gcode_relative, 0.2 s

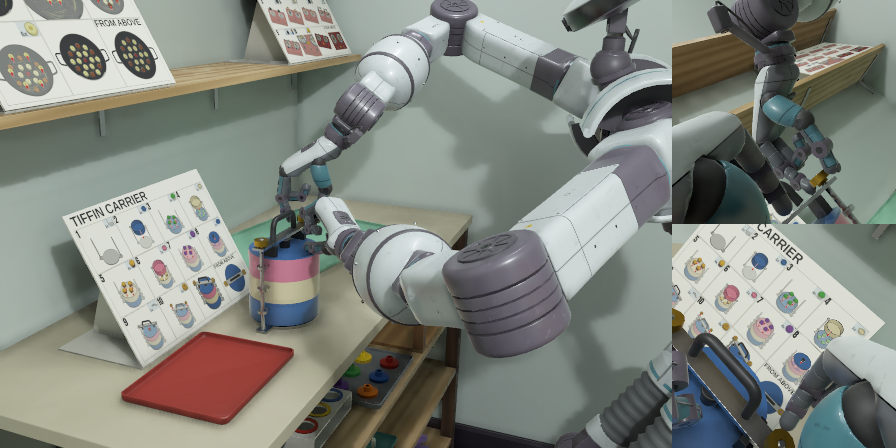R 706 -21 197, -1 -1 -100, 99 15 -1, 19, tips 21 31 153, 23 86 154, 9 54 92. L 664 78 181, 66 -51 -55, -32 48 -82, 3, tips 21 -41 153, 24 -75 155, 9 -54 93. Base. Camera 280 1416 635, 23 -93 -29, -97 -24 1

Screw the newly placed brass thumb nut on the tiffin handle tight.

T1 G91 G1 X0.3 Y0.5 Z-0.2 A0.3 B-0.4 C15.3 S13.3
T1 M100 (thumb) 0.0 3.2 0.1
T1 M100 (index) 0.2 -1.9 1.1
T1 M100 (middle) 0.0 -0.1 1.1
T2 G91 G1 X0.0 Y0.0 Z0.0 A0.0 B0.0 C0.0 S21.0
